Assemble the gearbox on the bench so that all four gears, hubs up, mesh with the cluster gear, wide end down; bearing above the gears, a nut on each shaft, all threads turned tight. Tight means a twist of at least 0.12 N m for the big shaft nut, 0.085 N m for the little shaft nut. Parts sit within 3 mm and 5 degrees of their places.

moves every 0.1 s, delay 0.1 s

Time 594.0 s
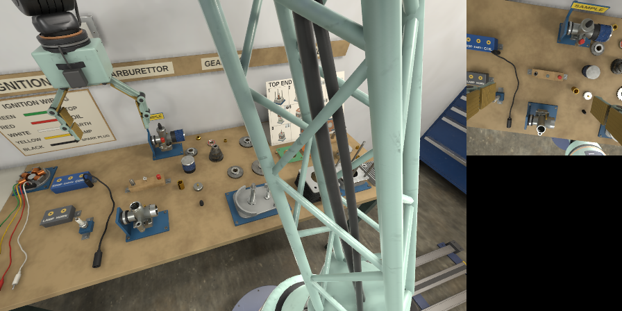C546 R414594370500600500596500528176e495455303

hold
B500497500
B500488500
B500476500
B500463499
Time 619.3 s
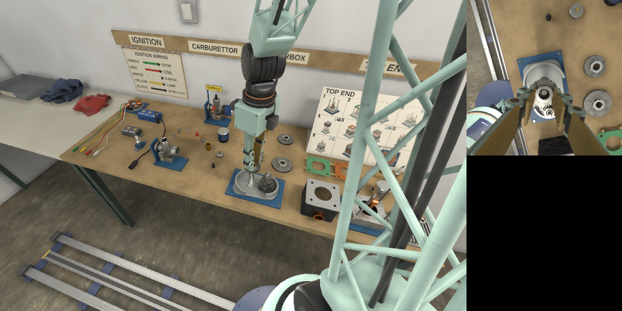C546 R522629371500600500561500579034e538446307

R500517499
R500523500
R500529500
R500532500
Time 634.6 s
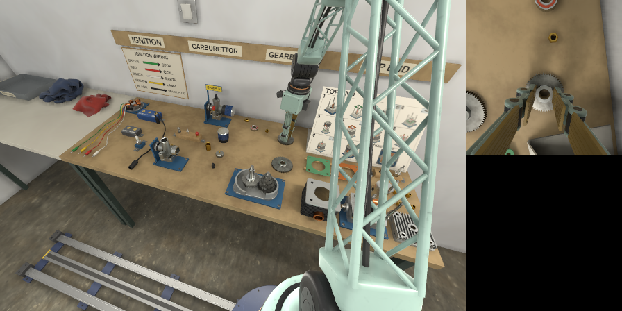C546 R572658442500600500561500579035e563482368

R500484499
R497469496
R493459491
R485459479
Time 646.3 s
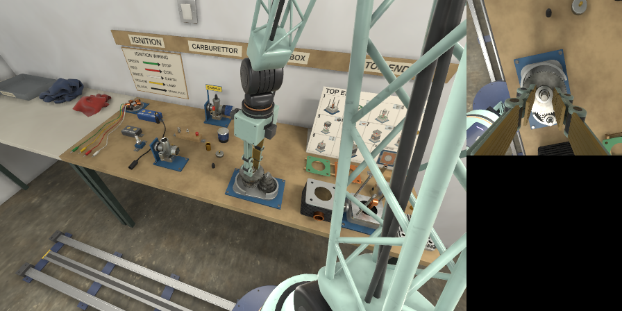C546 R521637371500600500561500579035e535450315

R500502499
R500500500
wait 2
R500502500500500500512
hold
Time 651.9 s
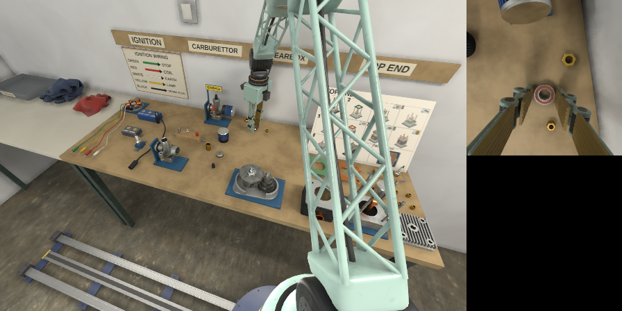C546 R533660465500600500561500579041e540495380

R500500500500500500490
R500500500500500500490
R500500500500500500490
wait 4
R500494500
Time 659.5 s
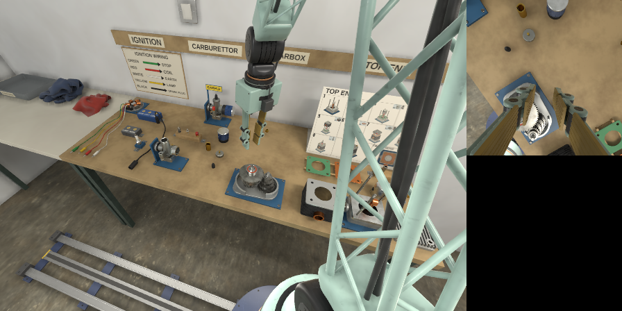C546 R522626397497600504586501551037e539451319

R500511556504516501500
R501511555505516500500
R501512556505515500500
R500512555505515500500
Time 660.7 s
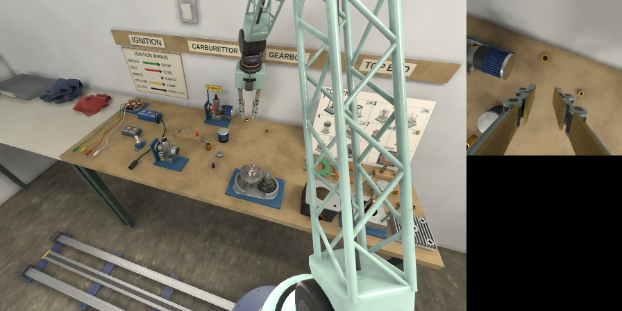C546 R523639465502599514599500486037e534479364

R500525541505516499500
R500528527505513499500
R500527515505510499500
R500520506505507499500
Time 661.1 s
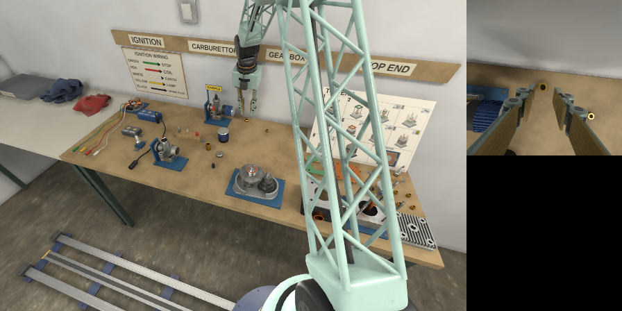C546 R524648481507599515593499465037e532492376

R500514502503504499500
hold
R500503500501500500500
hold
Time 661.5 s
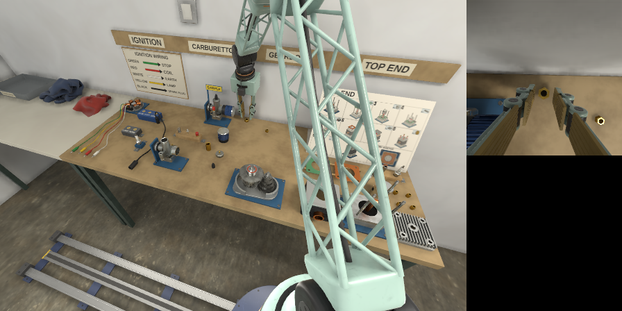C546 R524654483509598518591499458037e530495379

hold
R500506500500498500500
R501511500500497500500
R501514500500497500500
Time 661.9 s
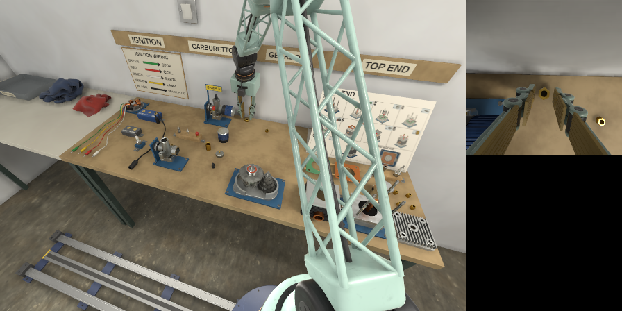C546 R524655483509598519591500459037e530495379

R500511500500498500500
hold
R500502500
hold
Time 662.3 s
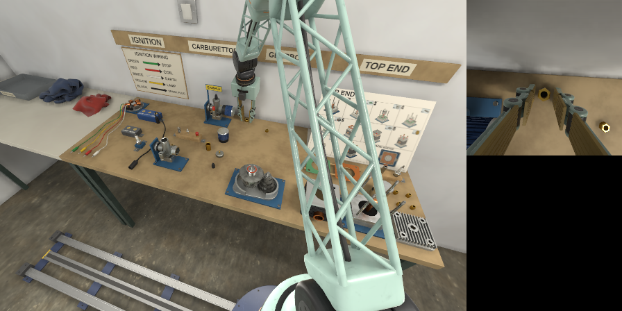C546 R524660483508598519592500462037e530498381

R500500500500500500463
hold
hold
hold
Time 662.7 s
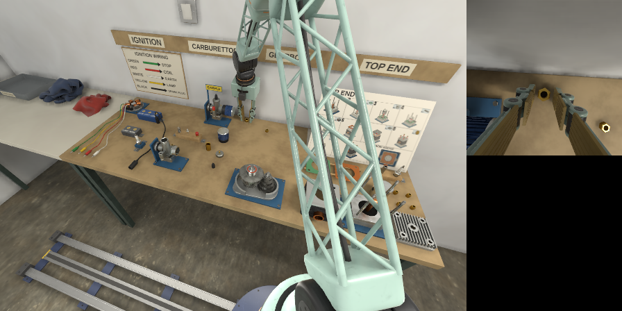C546 R524660483508598519592500462036e530498381

hold
hold
hold
hold
R500493500
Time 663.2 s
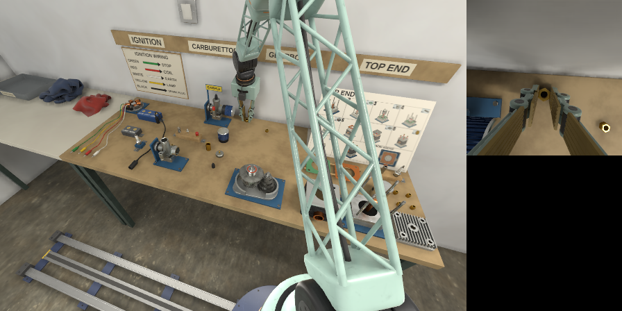C546 R524660483508598519592500462023e530498381

R500485498500499500500
R500474490500494500500
R500470480500489500500
R500474470500485500500
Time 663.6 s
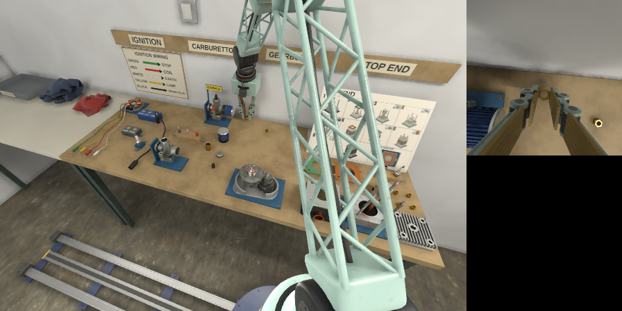C546 R524653481507598520594500467023e531494377

R500482465499482501500
R500490463498480500500
R500490463498480500500
R499491463498480500500
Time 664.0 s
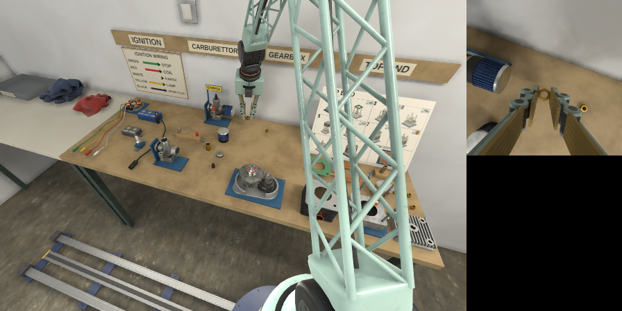C546 R524645467502597523600500493023e534481366

R500491462497480500500
R500491463498480500500
R501491463498480501500
R500490463498480501500
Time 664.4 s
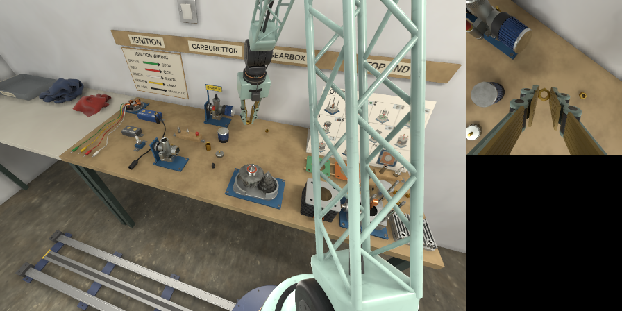C546 R523641451496597522598499522023e537472356

R500491462498480500500
R499491462498480500500
R500491463498481500500
R500490463498480500500
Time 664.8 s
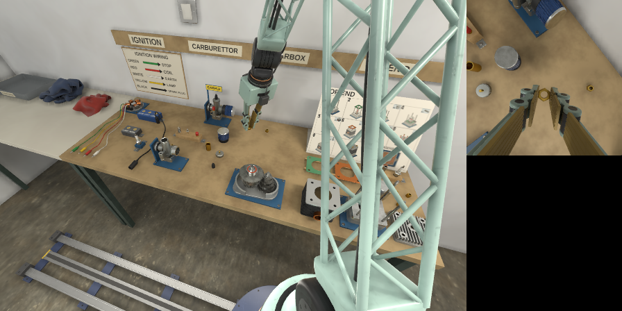C546 R523637436490597520588499548023e540465345

R500490463498480500500
R500491463498480500500
R500491463498480500500
R499491463498480500500
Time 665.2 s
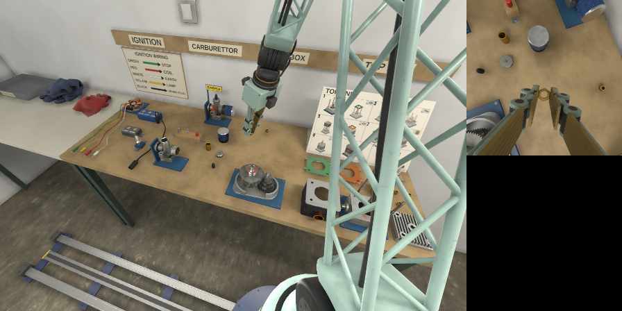C546 R523633420486598517570498571023e542458335

R499490462498480500500
R500490463498480500500
R500490462498480501500
R500491463497480501500
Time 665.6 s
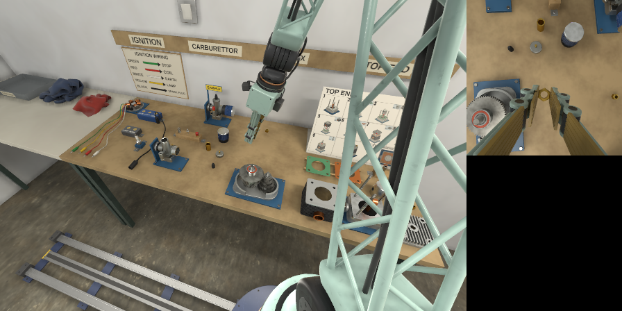C546 R523629405482598512548498588023e544453325

R499491463498480500500
R500492463498479500500
R500493462498479500500
R500495462498480500500
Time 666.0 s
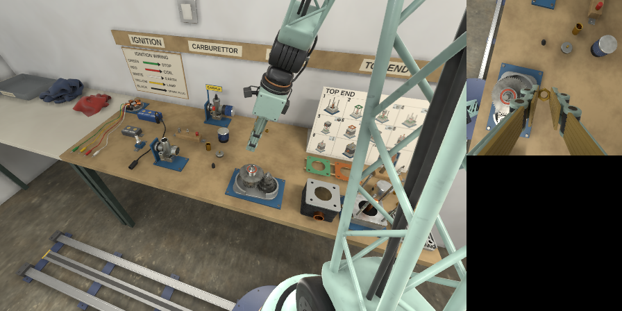C546 R523625389479598506520498598023e546449315

R500496463498481500500
R500500465498481500500
R500503470498483500500
R500507481498488500500
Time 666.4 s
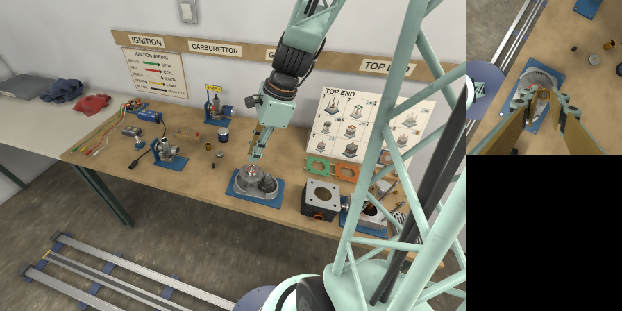C546 R522625374479598500493499600023e546446307

R500508492499493499500
R500507498
R500502499499499500500
hold
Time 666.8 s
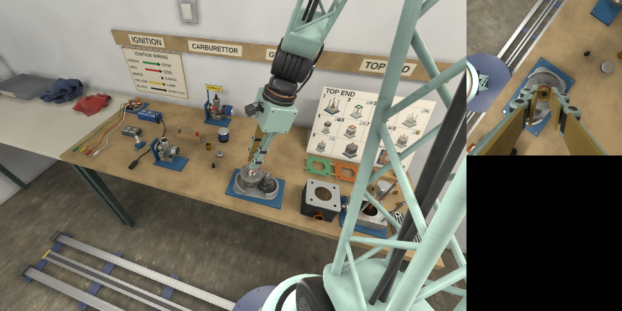C546 R523627371480598497484500599023e546446308

hold
R499503500
R499506501
R500509501
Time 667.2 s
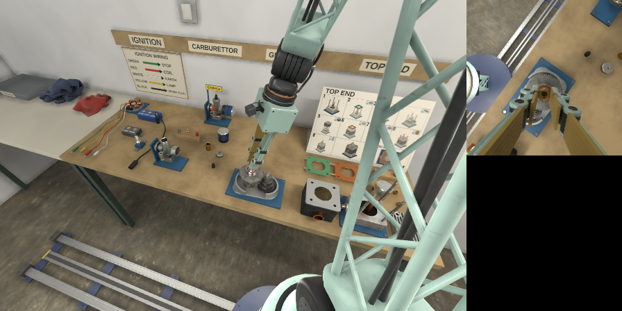C546 R522628371479598496484500599023e546447309

R500508500
R500507500
R500506500
hold
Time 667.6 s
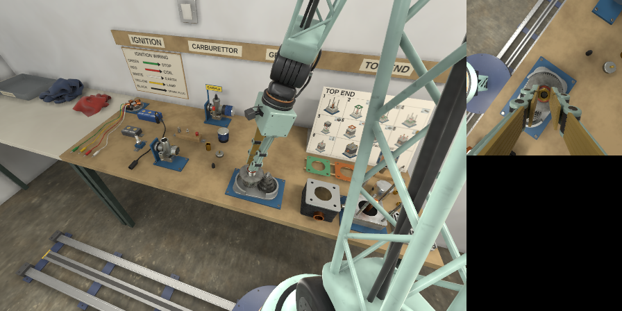C546 R522631371479598496484500599023e545448312

hold
R500502500500500499512
hold
hold
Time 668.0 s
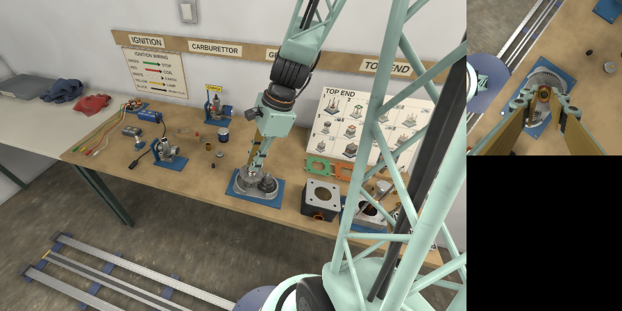C546 R522631371480598496484500599029e545448313

hold
hold
R499500500501500494500
R498500499502500489500
R497500499503500485500
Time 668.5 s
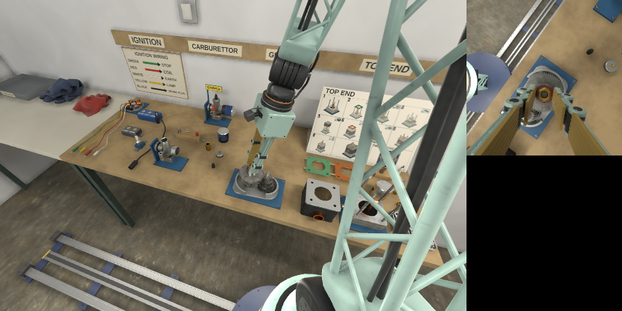C546 R522632371482598497484501599035e544448312

R499500500503500486500
R498500501502500491500
hold
hold
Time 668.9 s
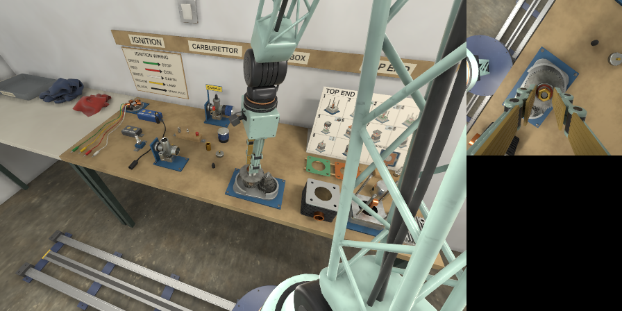C546 R521632371500600500484500599035e537447310

R500500500500500500465
hold
hold
hold
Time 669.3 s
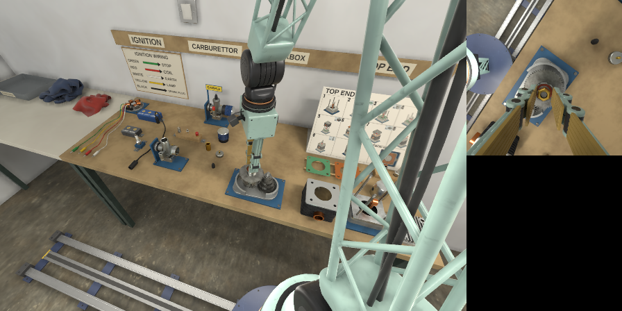C546 R521632371500600500484500599025e537447310

R500500500
hold
hold
R500501500
R500502500
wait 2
R500502500500517500500
